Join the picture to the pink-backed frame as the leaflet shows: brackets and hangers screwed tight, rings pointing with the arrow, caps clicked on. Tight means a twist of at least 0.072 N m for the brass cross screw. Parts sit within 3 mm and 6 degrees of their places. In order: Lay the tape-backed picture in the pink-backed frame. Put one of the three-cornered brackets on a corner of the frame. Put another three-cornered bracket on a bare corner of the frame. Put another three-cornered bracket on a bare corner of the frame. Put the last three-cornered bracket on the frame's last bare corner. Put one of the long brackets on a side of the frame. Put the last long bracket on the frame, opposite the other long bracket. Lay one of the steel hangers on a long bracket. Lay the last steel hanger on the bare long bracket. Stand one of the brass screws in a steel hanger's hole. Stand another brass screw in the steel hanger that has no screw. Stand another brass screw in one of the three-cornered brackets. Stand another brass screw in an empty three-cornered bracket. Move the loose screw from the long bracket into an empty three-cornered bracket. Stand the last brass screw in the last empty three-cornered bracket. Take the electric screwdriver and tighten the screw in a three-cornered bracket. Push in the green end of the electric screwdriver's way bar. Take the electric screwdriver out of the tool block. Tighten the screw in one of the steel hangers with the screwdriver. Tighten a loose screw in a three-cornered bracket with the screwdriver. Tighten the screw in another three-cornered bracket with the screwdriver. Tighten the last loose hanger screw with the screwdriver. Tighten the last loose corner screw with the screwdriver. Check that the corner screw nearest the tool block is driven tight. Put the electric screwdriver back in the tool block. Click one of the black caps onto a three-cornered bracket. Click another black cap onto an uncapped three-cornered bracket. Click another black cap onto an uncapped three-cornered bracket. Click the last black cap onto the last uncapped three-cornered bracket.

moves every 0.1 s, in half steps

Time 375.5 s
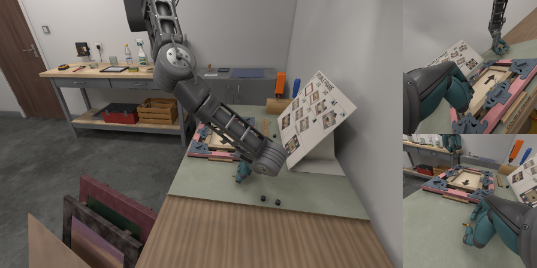C531 R526633393460591510525500597009t517530606i518565608m506543574r490540566e481534389 L500609483532592478424539551000t521456580i517452625m506456575r490460566e434555590

R493504500498498499500
R497506501
R497506501500498500500
R499508502
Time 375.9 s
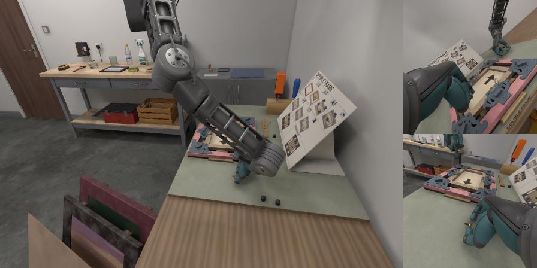C531 R525635393460591509523500597009t517530606i518565608m506543574r490540566e480534389 L500609483532592478424539551000t521456580i517452625m506456575r490460566e434555590

R500508500
R500508500
R500508500
R500508500
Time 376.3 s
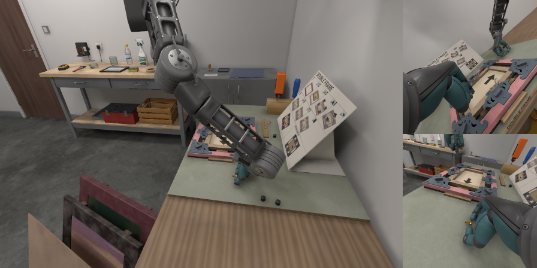C531 R525636393460591509523500597009t517530606i518565608m506543574r490540566e482535390 L500609483532592478424539551000t521456580i517452625m506456575r490460566e434555590

R500500500
hold
hold
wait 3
Rt500505500i500495500
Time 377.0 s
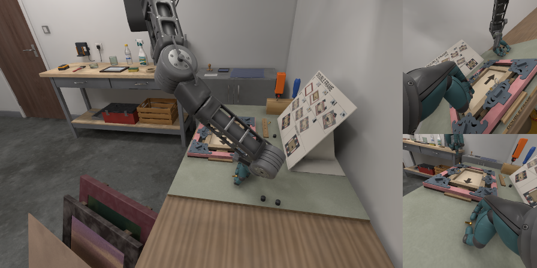C531 R525636393460591509523500597009t517530606i518565608m506543574r490540566e482535390 L500609483532592478424539551000t521456580i517452625m506456575r490460566e434555590

hold
R499502502i500495500
Ri501495500
R497504501i501495500
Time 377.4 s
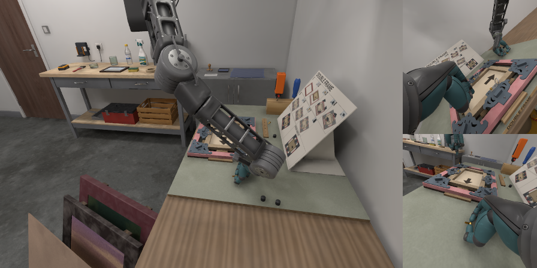C531 R525636393460591509523500597001t518534606i518559608m506543574r490540566e482535390 L500609483532592478424539551000t521456580i517452625m506456575r490460566e434555590

Rt500501500i501495500
R497502501t500502500i500495500
Rt500503500i500495500
Rt500499500i500499500
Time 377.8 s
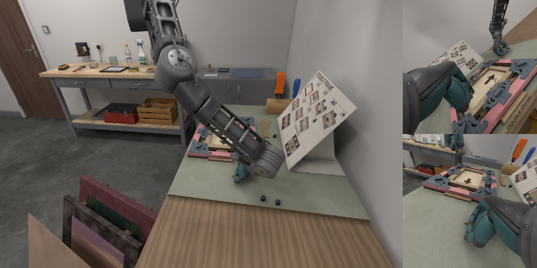C531 R525636394460591510523500597000t518535606i519555608m506543574r490540566e481535390 L500609483532592478424539551000t521456580i517452625m506456575r490460566e434555590

Rt500501499i500498499m500500499r500500499
Rt500503498i501497498m500500497r500500497
R498502499
Rt500504499i500496499m500500497r500500497
